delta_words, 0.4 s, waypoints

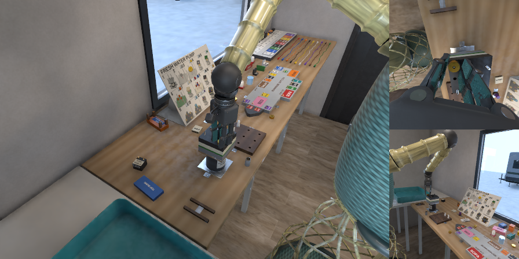R 91 550 637, 1 100 0, -54 0 84, 31. Base. Camera 744, 0 63 78, 100 0 0

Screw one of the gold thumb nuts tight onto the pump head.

R right 0 ccw 48 B500500500
